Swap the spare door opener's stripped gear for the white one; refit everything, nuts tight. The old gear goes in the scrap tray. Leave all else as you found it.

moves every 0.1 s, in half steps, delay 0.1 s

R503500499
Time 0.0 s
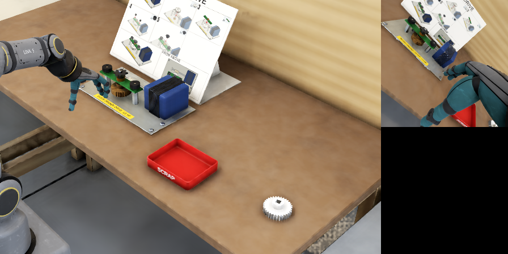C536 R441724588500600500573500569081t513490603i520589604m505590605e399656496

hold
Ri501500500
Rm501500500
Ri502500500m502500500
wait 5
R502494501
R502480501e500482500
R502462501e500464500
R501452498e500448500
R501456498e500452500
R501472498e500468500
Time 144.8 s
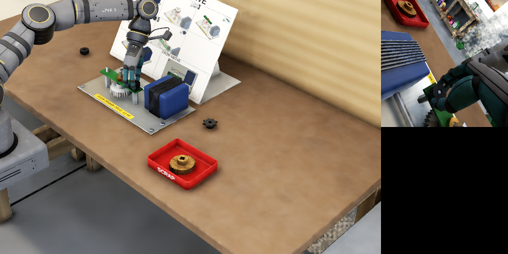C536 R466745644500600500460500408022t513520604i520555606m505554605e404695634

R503492499500452500500
R503488499500406500500t500499500i500502500m500502500
R501486498500370500500t500498500i500502500m500502500e372446517
R501484498500356500500t500497500i500503500m500503500e362434501
R502488496498352499500t500495500i499507499m500506499
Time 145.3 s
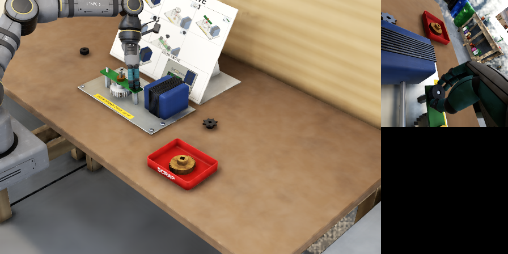C536 R466744644500600501512501401028t513517605i521559607m505557606e393690636

R502492496499352497500t500498500i499505499
R502498496499352497500i500503499
R501500498500352500500t500501500i500500499m500501500
R501502498500352500500i500499500
R501504498500356500500
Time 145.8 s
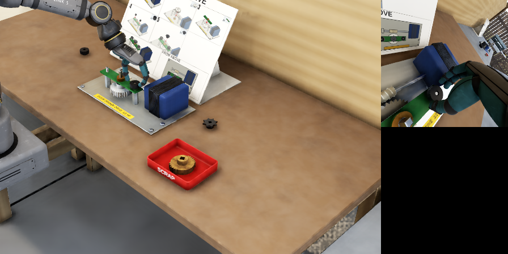C536 R466743643499600500593501464036t513515605i520563605m505563605e373671627

R503502499501374498500
R502498501503396499500
R504494502504414497500e572462395
R502492501503420499500
R503494499501422498500e553490437
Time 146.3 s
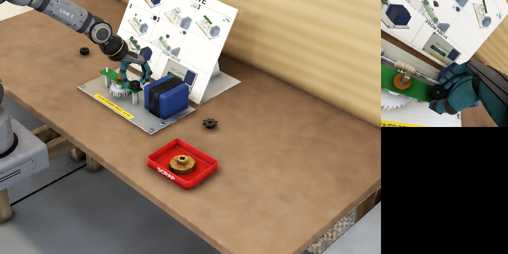C536 R466744643499600499590501544035t513515605i520563606m505563605e386653601

R503494499501422498500
R504494502503422499500
R503496504504412500500
R503498504504390502500
R503498504502370501500
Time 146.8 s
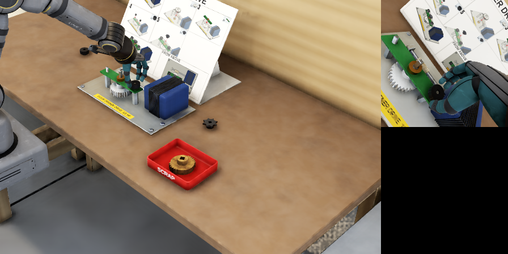C536 R466743643500600499550501587035t513515605i520563606m505563605e397652591

R501498503502356501500
R502500501502352501500
R500500500501352503500
R499502497501354503500
R498506499499354502500
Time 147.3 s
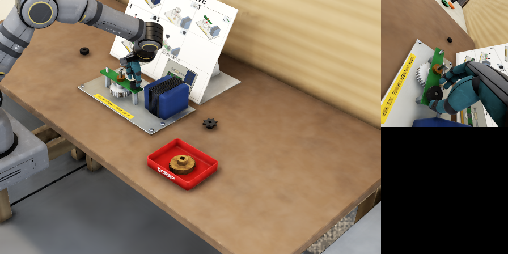C536 R466743644501600500450500586035t513515605i520563606m505563605e415663594

R499510497499354502500t500505500i500494500m500496500
R499514497500354500500
R499514497499376502500t500505500i500494500m500495500
R498508499499422502500t499505500i500494500m500495500
R498504499497464501500t499500500i500499500
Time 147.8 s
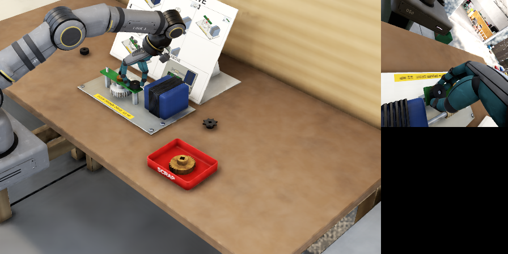C536 R466745644500600501400500503027t513519605i520558606m505558605e427682604

Rm500495500
R500502500498520499500t500507498i500495498m500499499
R502500501499568497500t501514497i499492498m500497499
R503500499501612498500t501515496e479428453
R503498499500638500500t502513497m500496499
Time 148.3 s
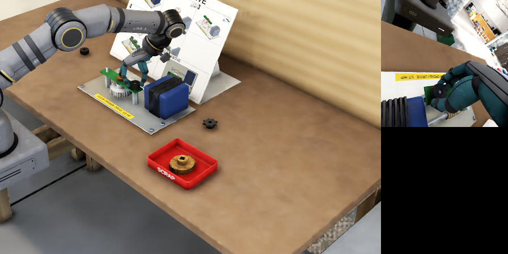C536 R466746644500600500401500514024t512520604i520556605m505556605e428684605

R503498499502646501500t503513497m500496498
R503498499502648501500t503515496i499492498m500495498
R501498498500646500500t503517496i499491498m500494498
R501498498500646500500t503518495
R501498498500646500500
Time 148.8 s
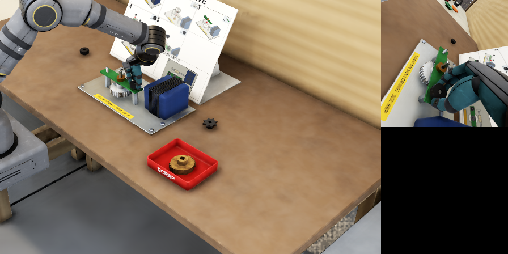C536 R467746644500600500464500593023t512520604i521556606m505555605e417665594

R499500497500646500500i498491497
R499500497500636500500
R499498497500614500500
R499500497500592500500
R498500499500578500500
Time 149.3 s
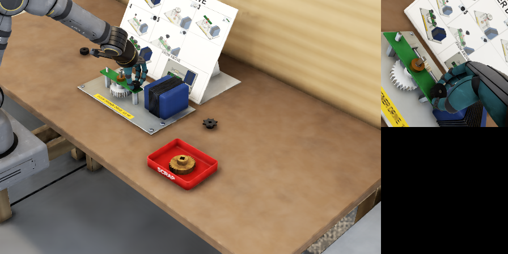C536 R467746643499600500558501581022t512521604i521557605m505556605e399653591

R498500499498574499500t504516496i498489497m500493497
R499500502498574499500
R499500502498574499500e434514581
R499500502498574499500
R500502500496588498500
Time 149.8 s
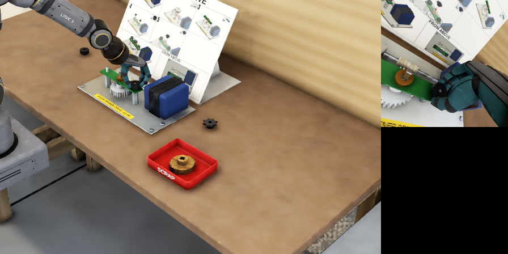C536 R466746643498600501593501538022t513522604i521557606m505556605e388653600

R500500500496612498500e406584640
R499498502496632498500
R501496503496644498500
R500498500496648498500
R499502497497650501500t507516495
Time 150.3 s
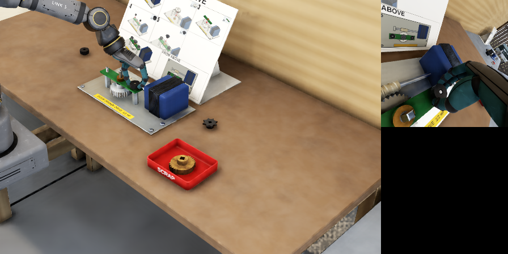C536 R466745644500600501589501455022t511522604i521556605m507557606e372669626

R498504495499650502500
R498502499499648502500
R498500499498648504500
R498500499498646504500
R498500499498616504500
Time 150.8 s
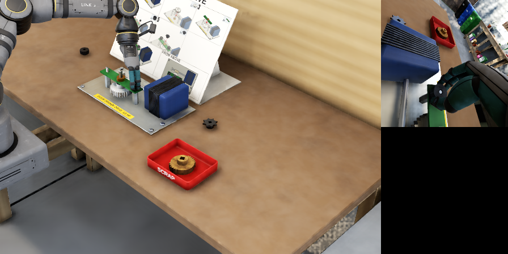C536 R466745644501600501501501400022t514521604i521556605m505556605e389690637

R498500499498570504500
hold
hold
hold
Rt508516496i497492498
R496500500499502502500t504508499i499496499m500496499
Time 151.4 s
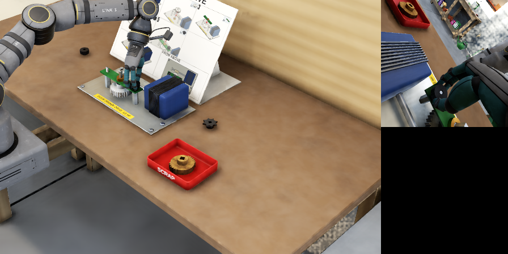C536 R466746644501600500461501408022t511521604i521555605m506557605e404695634

Rt500499500i500501500m500501500
R496500500499504502500
R497498501t500499500i500502500m500502500
R500482500t500499500i500502500m500503500
R499466502t500497500i500503500m500504500
R489450508500498500500t501493500i499509500m500507500
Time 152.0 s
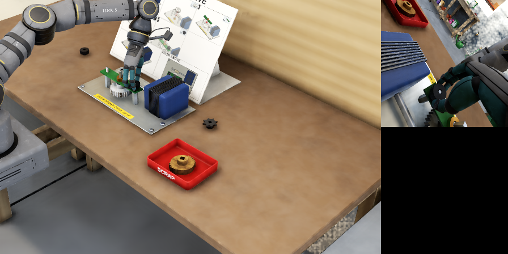C536 R466745644500600500459500409027t510519604i522558606m506559605e404695634

R477450522500492500500t502495500i499507500
R456462547500476500500
R434478572500456500500
R418492595500426500500e400490529
R409498608500400500500e379490526
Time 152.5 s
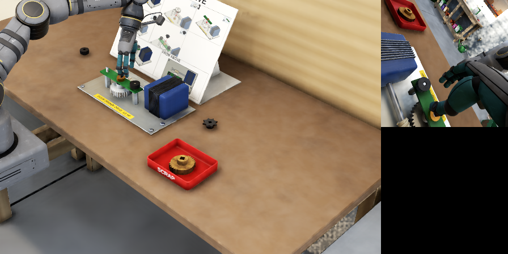C536 R460737651500600500470500405040t512514604i521566606m506565605e399691635

R411500612500380500500
R417498610500370500500i499500500
R424498605500366500500
R429498603500366500500
R436500602500366500500
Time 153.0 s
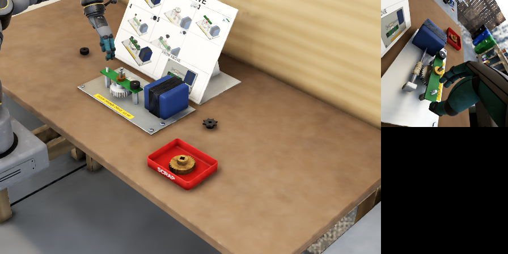C536 R441736674500600500551500414040t512513604i520566606m506565605e373687637

R439500606500366500500e428464465
R441504611501366498500
R440510617503368499500
R444520618503380499500
R451530614502394501500
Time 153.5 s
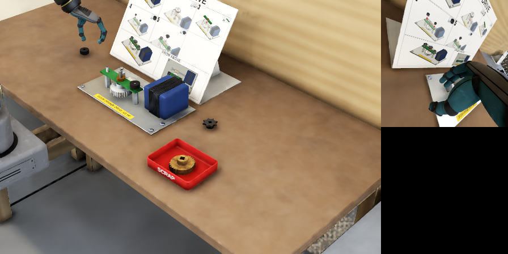C536 R428737697500600499600500496040t512513604i520566606m506565605e359680631

R461542599502420501500
R471550582502442501500
R482556556504466502500
R492554534504480502500
R499542515
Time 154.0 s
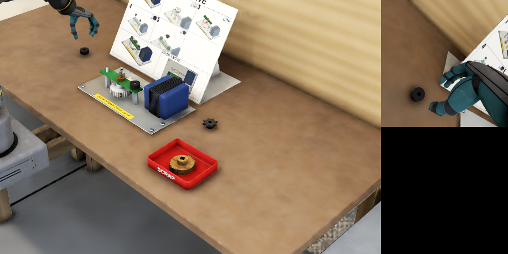C536 R419746717501600499586500552040t512513604i520566606m506565605e364681633

R502530505502496501500
hold
hold
hold
hold
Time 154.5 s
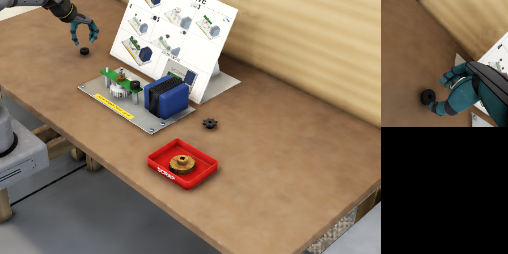C536 R418752720500600500583500555040t512513604i520566606m506565605e365684635

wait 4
R502514496
R501530498
R501540498
R501538498t501503500i500497500m500497500
R501528498t501505500i500495500m500495500
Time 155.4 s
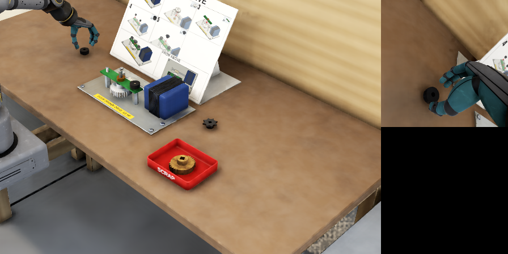C536 R418756719500600500583500555040t512513604i520566606m506565605e365685635

R501522498i500495500
R503512499t500504500i500494500m500495500
R503506499t500504500i500494500m500495500
Ri500494500m500495500
Rt500501500m500495500
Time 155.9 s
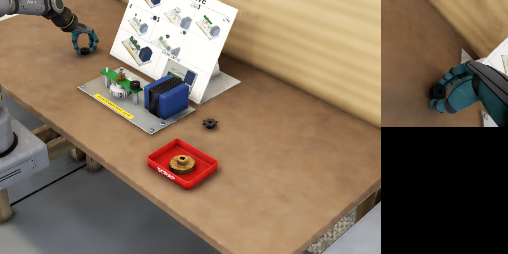C536 R418761719500600500583500555028t513518604i520558606m506559605e365687636

Rt500499500i500499499m500495500
Rm500495500
Rt500506499i500496499m500499499
Rt501512498i500493499m500498499
Rt501510499i500495500m500499499
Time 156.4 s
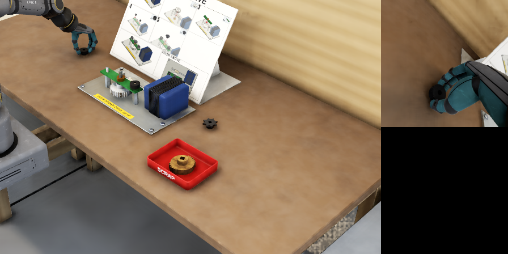C536 R418761719500600500583500555026t513517605i520556605m506554606e365687636

R501494498t501510498i499495499m499497499
R501480498t501511497i499493498m499496498
R501462498500498500500t501512497
R503438495500488500500i499492498
R505422487500472500500t502513497
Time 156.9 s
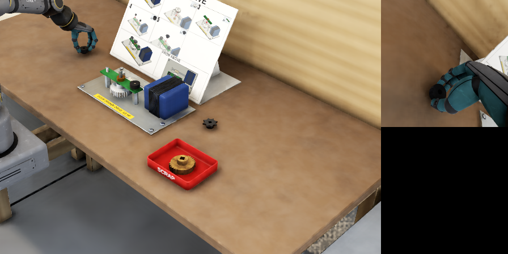C536 R418758719500600500583500555023t512519604i521556606m505554605e365686636

R508418471499450502500
R509426455499428502500
R510438440499404502500t502514497i498491497m500495498
R513446430499386502500t502516496i498490497e629410402
R518454426502374501500m500494498e635440407
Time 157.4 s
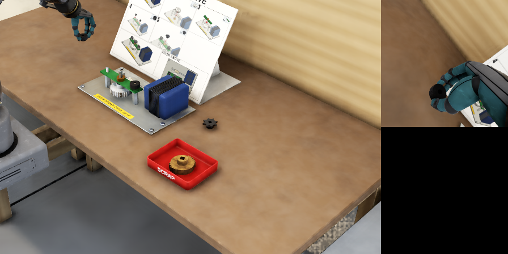C536 R420744713499600499557501582023t512520604i520556606m505554605e375668625

R521460428502368501500t503516496
R524468431504366502500
R526476432504366502500
R528484431503366504500
R531490431500366504500
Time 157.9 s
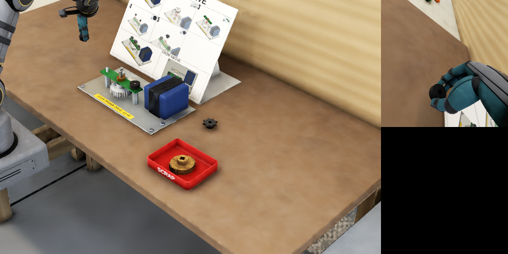C536 R423736698501600499467501594023t513520604i520555605m505554605e399661610

R536494429498366504500
R542498427498370504500
R545500424499376502500
R547502425499386502500
R551502427497400501500
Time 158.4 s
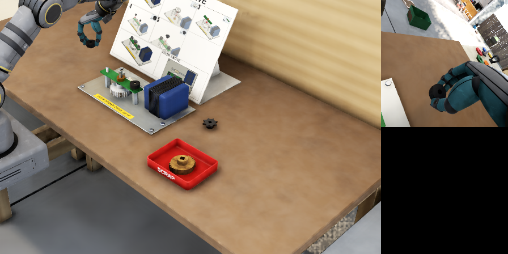C536 R430734683501600501404500526023t513520604i520555605m505554605e413674615

R551502432497416501500
R547502439497440501500
R541500447497462501500
R531500462496480500500
R522500475
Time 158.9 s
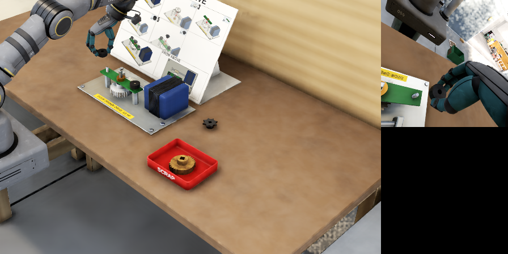C536 R440735670500600501405500470023t513520604i520555605m505554605e417683618

hold
R505500494
hold
hold
R501508498496500500500t501516496i499489497m500496499
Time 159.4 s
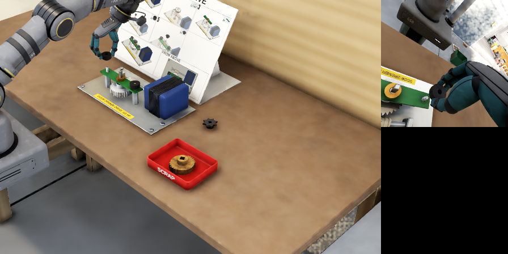C536 R443735667500600500406500466023t513520604i520555605m505554605e418683618

R502518501492500498500
R501530503492500498500
R501536503492500498500
R500532500
R501528498
